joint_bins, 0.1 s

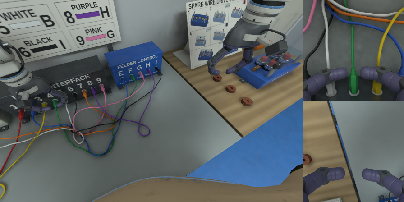R joints 153 34 -124 112 -76 44 69, 348 -281 175, 0 0 -100, 0 100 0, 23, tips 0 -20 130, 0 19 131. L joints 129 36 -127 102 -69 24 79, 413 308 42, 0 0 -100, -29 96 0, 17, tips 0 17 130, 0 -16 131. Torso joints 374. Base. Camera 108 -13 414, 59 -11 -80, -18 -98 0

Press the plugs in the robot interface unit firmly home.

128 128 128 128 128 128 128 47 128 128 128 128 128 128 127 128 128 128 128 127 128 22 128 124 128 128 132 128 128 128 128 128
